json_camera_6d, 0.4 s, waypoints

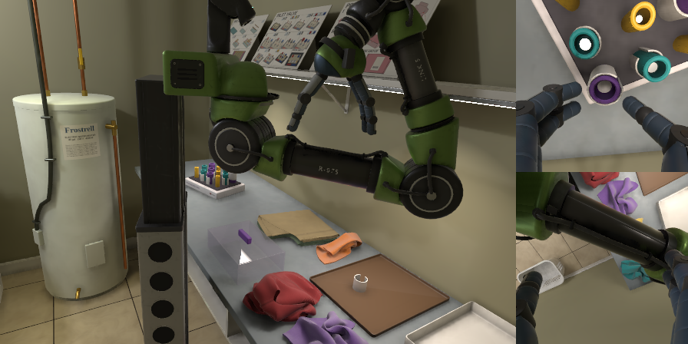R 138 -88 631, -6 95 31, 99 1 15, 126, tips 0 -75 146, 12 74 147, -12 74 147. L -137 -25 1940, -5 95 32, -30 -32 90, 44, tips 0 31 145, 12 -30 146, -12 -30 147. Base. Camera 1590, 5 -95 -32
{"right": {"position": [0.138, -0.088, 0.631], "rotation": [-0.143, -0.319, 0.937, 0.988, 0.007, 0.154], "gripper": 0.126, "thumb": [0.000, -0.075, 0.146], "index": [0.012, 0.074, 0.147], "middle": [-0.012, 0.074, 0.147]}, "left": {"position": [-0.137, -0.025, 1.940], "rotation": [-0.953, 0.051, -0.300, -0.300, -0.319, 0.899], "gripper": 0.044, "thumb": [0.000, 0.031, 0.145], "index": [0.012, -0.030, 0.146], "middle": [-0.012, -0.030, 0.147]}, "base": [0.000, 0.000, 0.000]}

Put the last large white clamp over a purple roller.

{"right": {"position": [0.138, -0.087, 0.631], "rotation": [-0.143, -0.322, 0.936, 0.988, 0.007, 0.154], "gripper": 0.126, "thumb": [0.000, -0.075, 0.146], "index": [0.012, 0.074, 0.147], "middle": [-0.012, 0.074, 0.147]}, "left": {"position": [-0.006, -0.003, 1.867], "rotation": [-0.982, 0.007, -0.190, -0.182, -0.319, 0.930], "gripper": 0.052, "thumb": [0.000, 0.035, 0.145], "index": [0.012, -0.034, 0.146], "middle": [-0.012, -0.034, 0.147]}, "base": [0.000, 0.000, 0.000]}
